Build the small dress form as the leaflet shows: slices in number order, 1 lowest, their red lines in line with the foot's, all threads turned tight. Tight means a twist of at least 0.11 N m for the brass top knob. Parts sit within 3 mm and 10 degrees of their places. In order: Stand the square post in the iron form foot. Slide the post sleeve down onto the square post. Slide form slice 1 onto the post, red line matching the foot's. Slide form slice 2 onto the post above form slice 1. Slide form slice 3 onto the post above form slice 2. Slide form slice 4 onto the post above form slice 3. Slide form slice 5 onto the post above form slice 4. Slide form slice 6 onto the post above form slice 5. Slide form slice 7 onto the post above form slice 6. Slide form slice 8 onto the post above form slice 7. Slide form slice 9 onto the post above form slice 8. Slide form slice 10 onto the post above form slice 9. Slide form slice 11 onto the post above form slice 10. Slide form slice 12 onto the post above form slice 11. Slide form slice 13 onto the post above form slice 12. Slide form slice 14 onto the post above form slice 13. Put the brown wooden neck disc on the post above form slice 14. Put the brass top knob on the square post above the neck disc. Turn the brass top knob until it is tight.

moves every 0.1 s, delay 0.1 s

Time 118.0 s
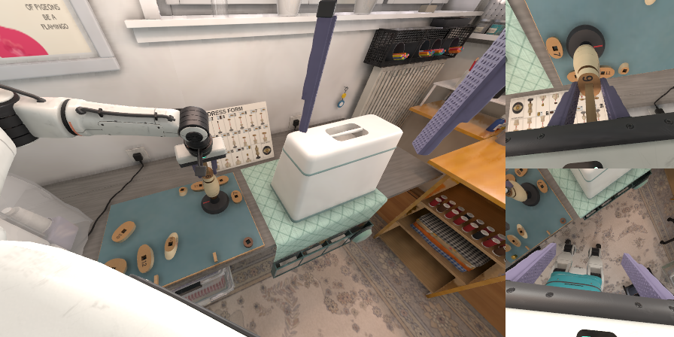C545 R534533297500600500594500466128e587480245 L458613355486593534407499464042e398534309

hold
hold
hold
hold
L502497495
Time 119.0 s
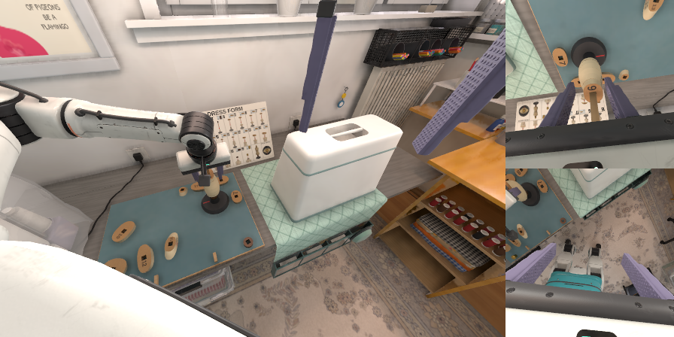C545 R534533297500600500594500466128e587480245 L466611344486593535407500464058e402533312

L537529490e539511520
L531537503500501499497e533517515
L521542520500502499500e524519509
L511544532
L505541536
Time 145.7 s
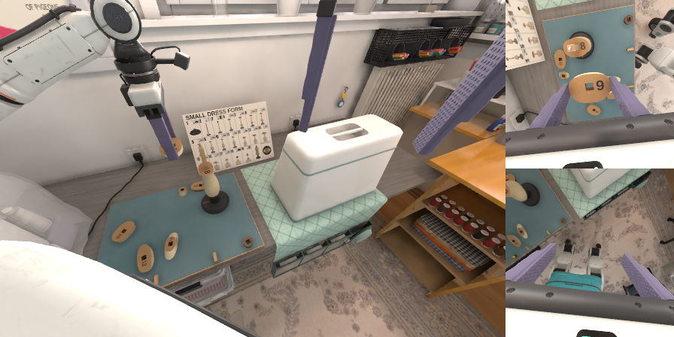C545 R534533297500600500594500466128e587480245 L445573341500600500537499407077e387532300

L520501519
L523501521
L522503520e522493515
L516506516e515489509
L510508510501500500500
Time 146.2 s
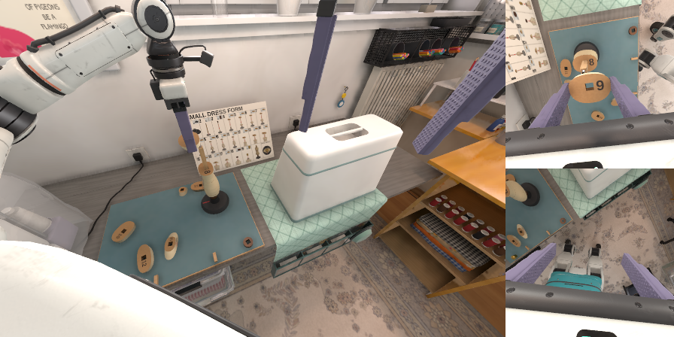C545 R534533297500600500594500466128e586480245 L455574351499600499537499407077e398530309

L505511505
L502512502
L500511500
L499511499
L500518500
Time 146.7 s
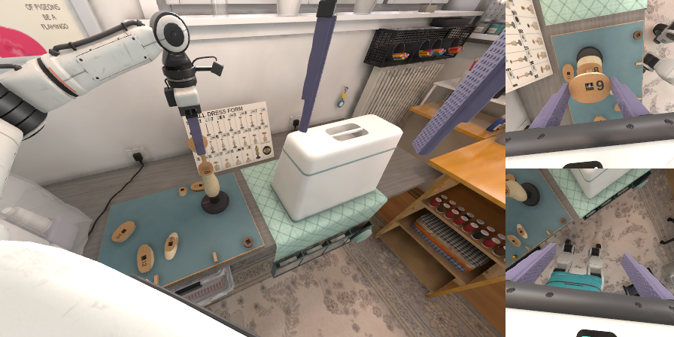C545 R534533297500600500594500466128e586480245 L458580354499600499537500407077e400530310

L500526500
L500532500
L500536500
L500534500
L500529500
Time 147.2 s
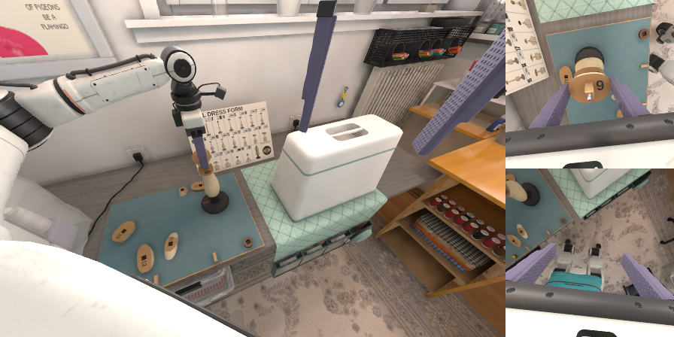C545 R534533297500600500594500466128e587480245 L458597353499600499537500407077e398538310

L500519500
L499510500500500500516
L500504500
hold
hold
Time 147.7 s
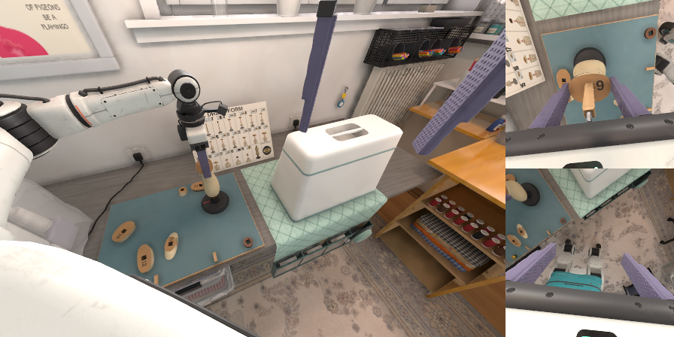C545 R534533297500600500594500466128e586480245 L458604354499600500537500407077e398540309

hold
hold
hold
hold
L496498498
L490495496
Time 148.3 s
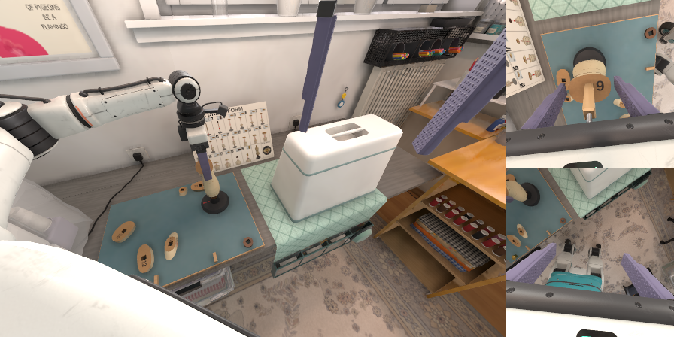C545 R534533297500600500594500466128e586480245 L457604353499600499537500407093e397540309

L482491494500499500500
L474491491499498501495e481494486
L465500488498495503500e479495484
L458510487496491505500
L453520486495487506500
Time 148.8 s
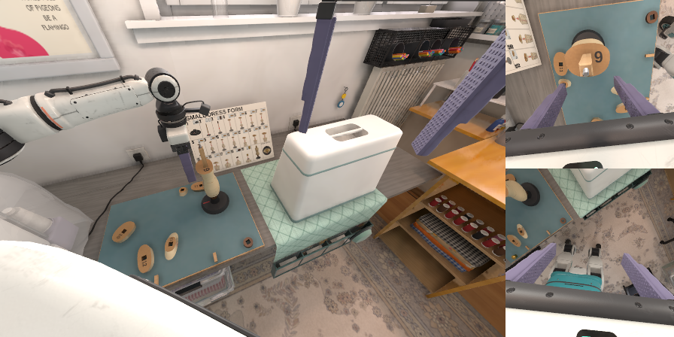C545 R534533297500600500594500466128e587480245 L444603348496600497542499409093e390538303

L449526485494484507500
L448529485494484508495
L449529485494484509500
L450528485494484508495
L449528484494484508500
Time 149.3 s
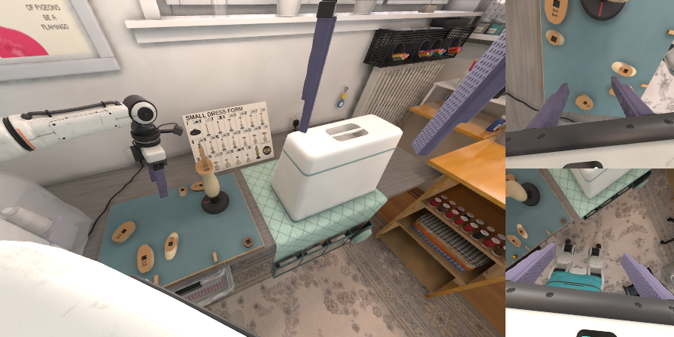C545 R534533297500600500594500466128e587480245 L413619339485597481570497428078e379541291

L451529482493484508495
L454529479493484507500
L456529475493484506497
L460530472493485506500
L465528472493486505500
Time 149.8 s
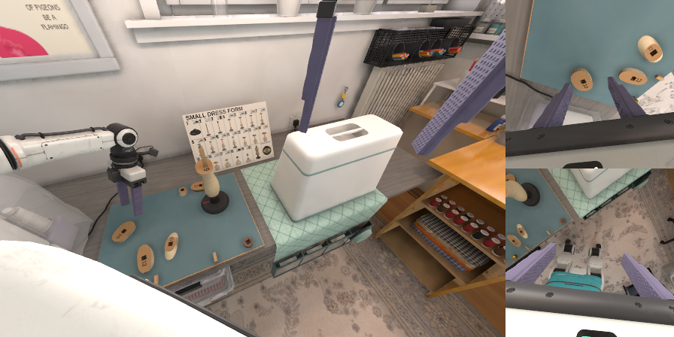C545 R534533297500600500594500466128e587480245 L388635326481591462589499453070e376544287

L471525474494487504500
L479518480495491503500
L488510488497495502500
L495504495499498501500
hold
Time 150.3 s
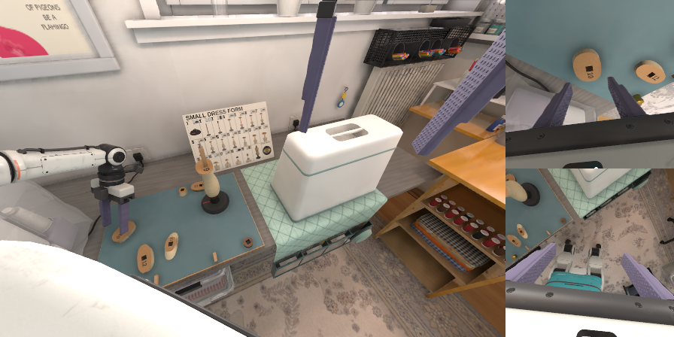C545 R534533297500600500594500466128e587480245 L378644317484586453595500467070e376546286

hold
hold
L500503501
L500506501
L500511500
L500516500
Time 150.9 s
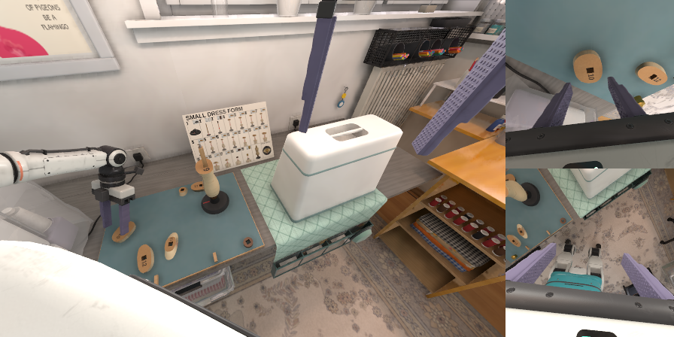C545 R534533297500600500594500466128e587480245 L378647317484586452595500468070e377547287

L500518501e506505508
L500516501e506504508
L501512502e505503506
L500508500500500500495
hold
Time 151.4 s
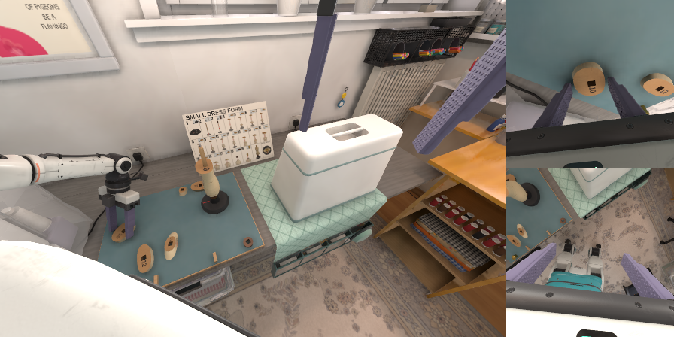C545 R534533297500600500594500466128e586480245 L378654317484586452595500467070e379549290

hold
hold
L500500500501500500495
hold
L500500500500500500495
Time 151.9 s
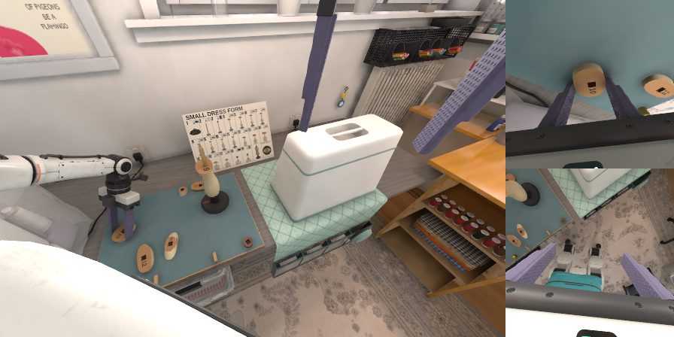C545 R534533297500600500594500466128e586480245 L378654317484587453595500467060e379549290

hold
L500499500500500500495
L500492500
L502483501500500500495
L510473501500498500500
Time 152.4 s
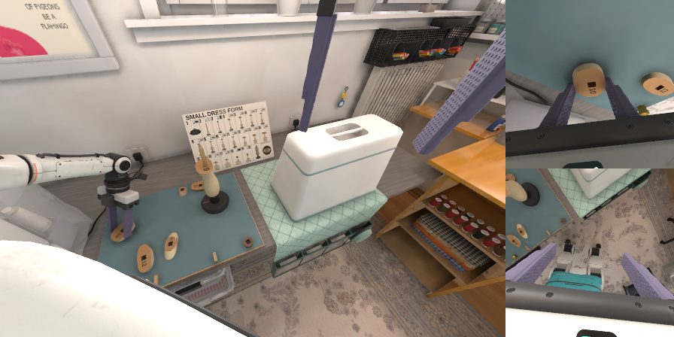C545 R534533297500600500594500466128e586480245 L378650317484587453595500467058e378547289

L520465500499495500500
L534461501499491500500
L546460502499488500500
L551460503499487499500
L551460504499488499500
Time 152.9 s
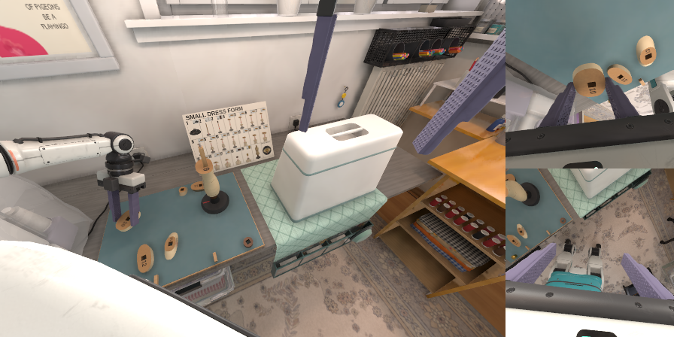C545 R534533297500600500594500466128e586480245 L398629319492587451599500484058e376543287

L547459508499488500500
L542458513499487500500
L536456520499487499500
L530455527499488499500e516491521
L526454532499488499500
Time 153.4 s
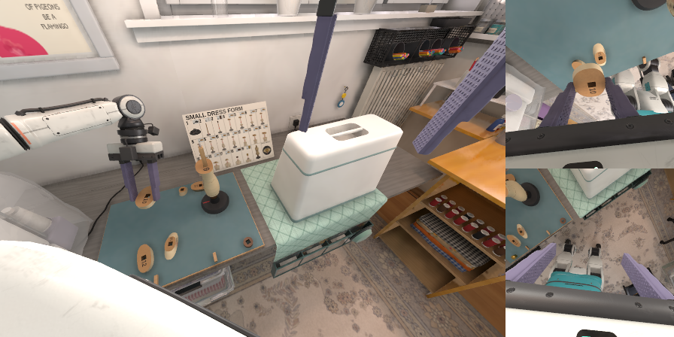C545 R534533297500600500594500466128e586480245 L418608326503587450600500505058e380541292

L524453535500488500500
Re500500500 L523454536500488500500e528477525
L523455535500488500500e532463525
L520457532500489500500e533460519
L517464528501491500500e533465516
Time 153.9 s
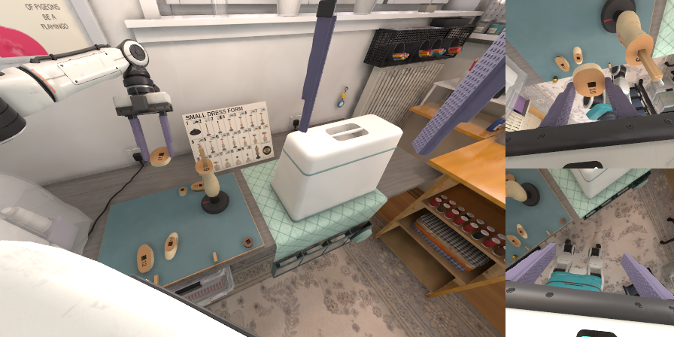C545 R534533297500600500594500466128e586480245 L432579347515586451595500530058e398525308

L511475520501494500500e526474510
L506485512501496500500e516484505
L503493506e508493502
hold
hold
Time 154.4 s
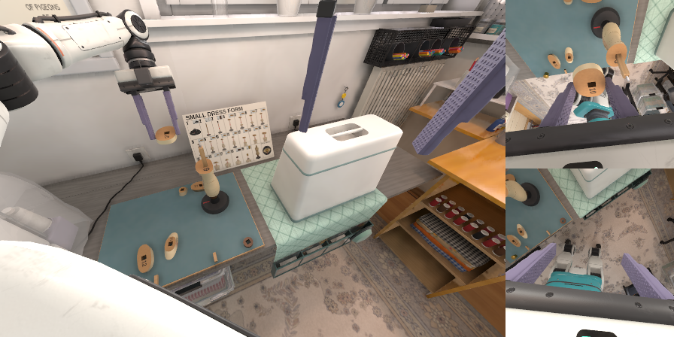C545 R534533297500600500594500466128e586480245 L436571354519587454593500537058e407517311

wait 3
L500501499
hold
hold
L500500500
hold
L501500500
L505500500
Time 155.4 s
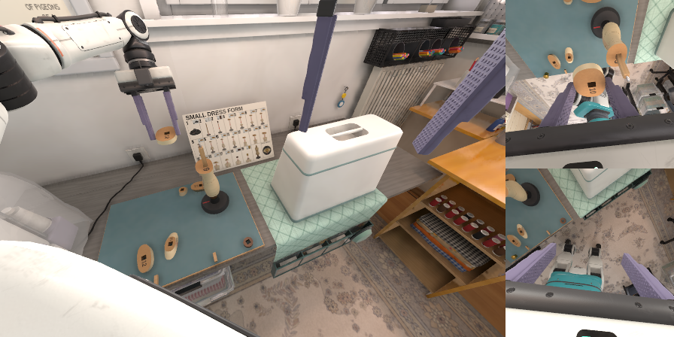C545 R534533297500600500594500466128e586480245 L435572353519587454593500536058e406518311

L511501499
L520501498500500501500
L527500497
L532500496
L533501496
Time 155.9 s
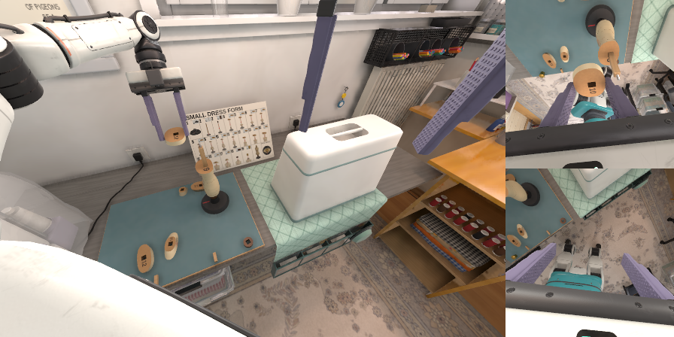C545 R534533297500600500594500466128e586480245 L444572353518587454593501536058e409517312

L530503497e511497504
L524505498e509497502
L514508499501500500500
L506512499
L502513500
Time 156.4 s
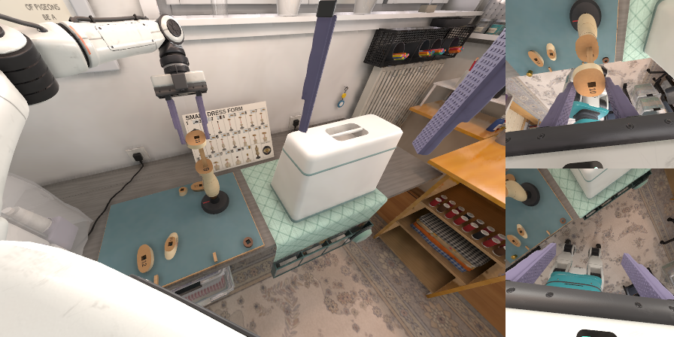C545 R534533297500600500594500466128e586480245 L458575351517587454593501536058e413517314

L500512500
L500513500
L500517500
L500525500
L499533500
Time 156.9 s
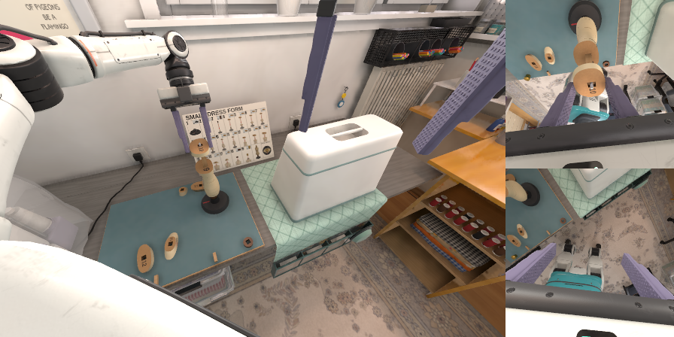C545 R534533297500600500594500466128e586480245 L459582351517587454593501536058e413520315

L499534501
L500529501e502509503
L501520500
L500511499500500500516
L500504500
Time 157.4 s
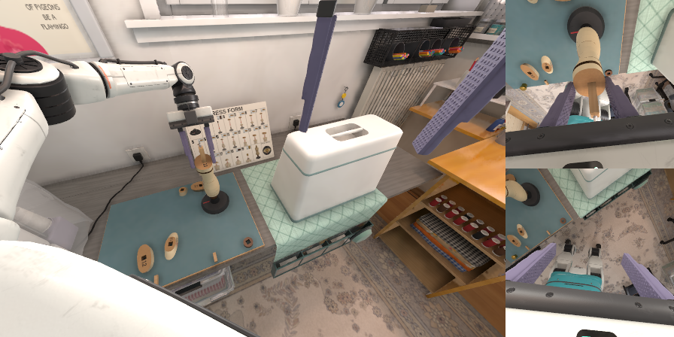C545 R534533297500600500594500466128e586480245 L459599351517587454593501536058e413526316

L500501501
hold
hold
hold
hold
hold
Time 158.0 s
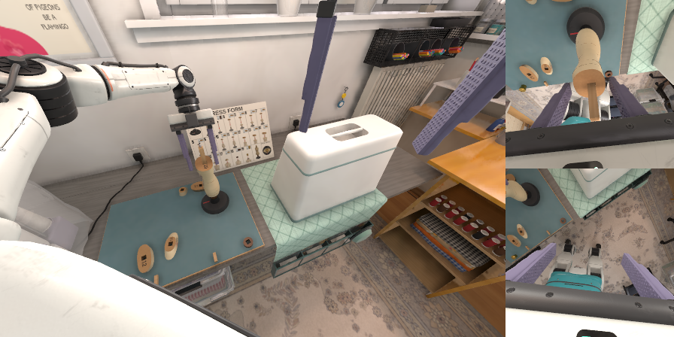C545 R534533297500600500594500466128e586480245 L459600351517587454593501536074e413527316

hold
hold
hold
L500499500
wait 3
L498497505
L495494510
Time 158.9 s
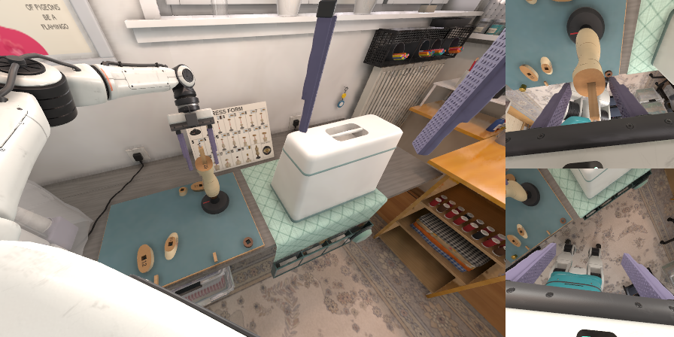C545 R534533297500600500594500466128e586480245 L458599352517587454593501536074e414527317

L491491517501502501500
L485488522503505501495
L474488519508513501500
L463492513513521501500
L461499509517526500495e468484485
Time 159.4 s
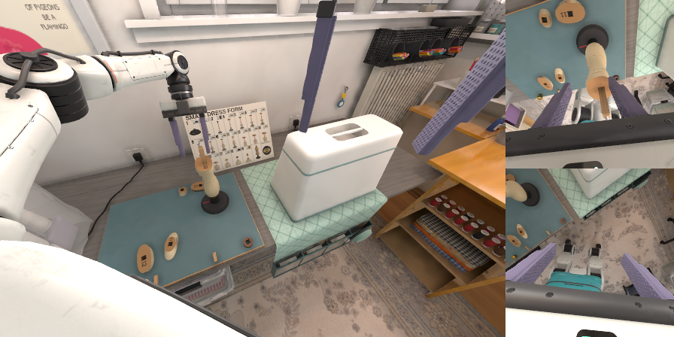C545 R534533297500600500594500466128e586480245 L446593361508592462598498518069e414524316

L465507508518529499500
L475518509518530495500
L486529511518530492500
L496538513517530489500
L503545513516531487500e477518486
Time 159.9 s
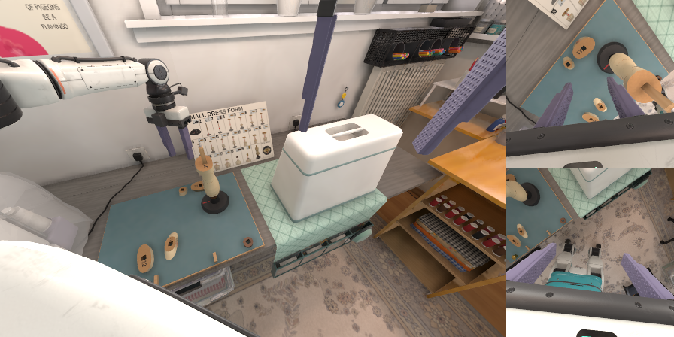C545 R534533297500600500594500466128e587480245 L435603366505599490593492465067e398524308

L506548512516531486500
L508547512516530486500
L508547512516530486500
L507546511515530486500
L506541510514526487500
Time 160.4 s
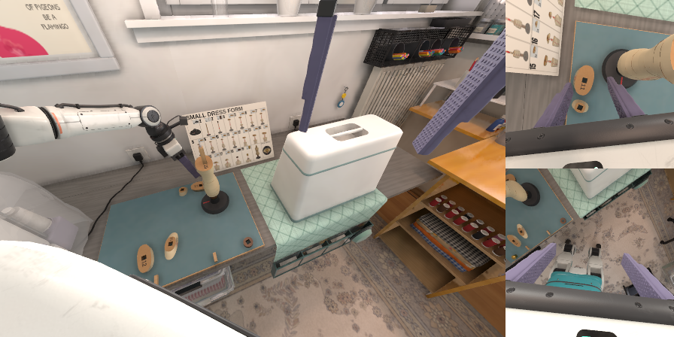C545 R534533297500600500594500466128e587480245 L438629372531595509554490416067e389536302

L505535508512522489500
L503525506509515492500
L502515504506509495500
L501507502503504498500
hold
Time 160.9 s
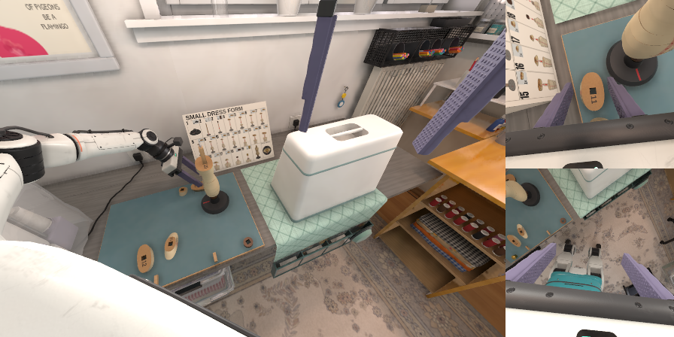C545 R534533297500600500594500466128e587480245 L440644376549587512523500403067e392550303

L501500500
hold
hold
L500502500
L500506500
L501511500
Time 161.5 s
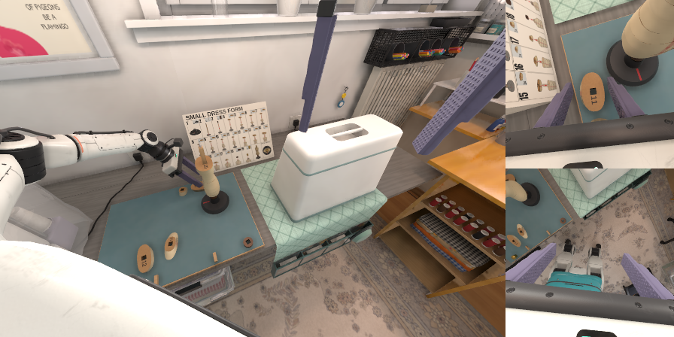C545 R534533297500600500594500466128e586480245 L440644376549587512524500403067e392550304

L501516500500501500500e508506505
L500518500
L501517500
L500512500
L500507500500500500495
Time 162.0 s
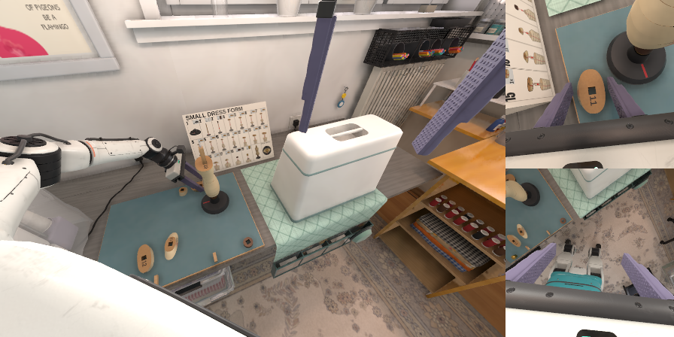C545 R534533297500600500594500466128e586480245 L441653376549587511523500403067e396555306

hold
L500501500
hold
L500500500500500500495
hold
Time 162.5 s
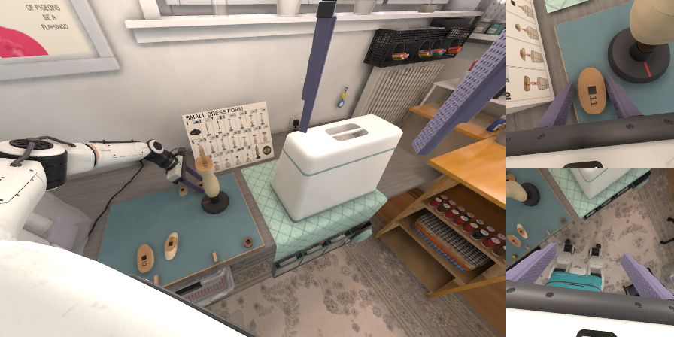C545 R534533297500600500594500466128e586480245 L441654376549587511523500403057e396555306

L500500500500500500495
hold
L500500500500500500495
hold
L500500500500500500495
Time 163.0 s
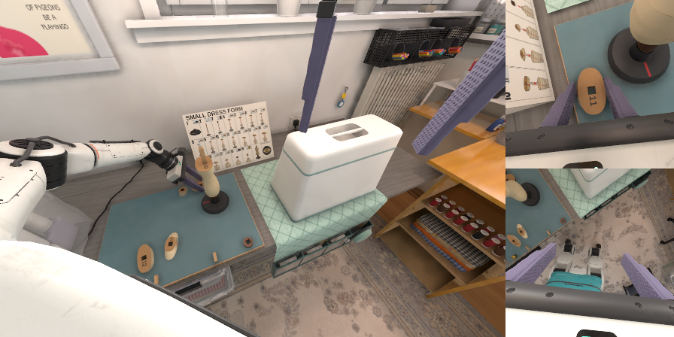C545 R534533297500600500594500466128e586480245 L441654376549587511523500403055e396555306

L500494500
L500485500500499500500
L499473499500495500504
L498462497500489500500
L495457494500481500500
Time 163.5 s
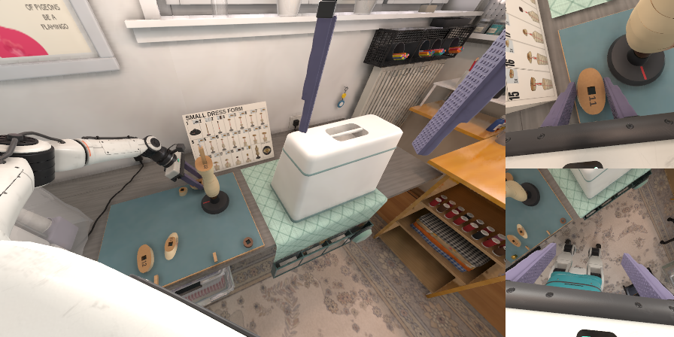C545 R534533297500600500594500466128e586480245 L441645375548587515529500404054e389548301

L494456491499475500500e470471473
L495456490499472499500
L496457490499472499500
L496458490499472499500
L498455490499470499500
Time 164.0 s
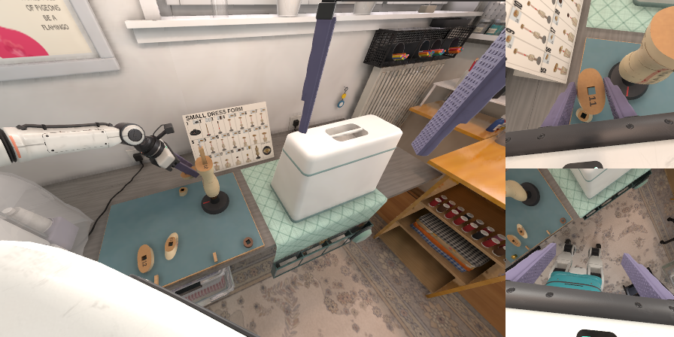C545 R534533297500600500594500466128e587480245 L437621371535587536571500429054e375538285

L501453490499468500500
L504451490499466500500
L508449489500465500500
L512449488500464500500
L514450488499465500500e525474533
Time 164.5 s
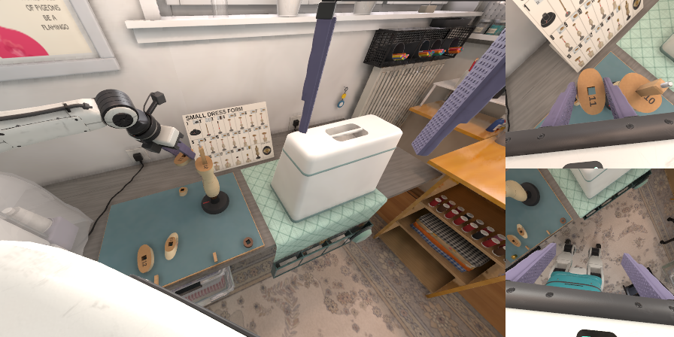C545 R534533297500600500594500466128e587480245 L440593365508586550599500485054e376534286

L514455489499469500500
L511462489499473500500
L508474492499481500500
L505485495499489500500
L503493497499495500500
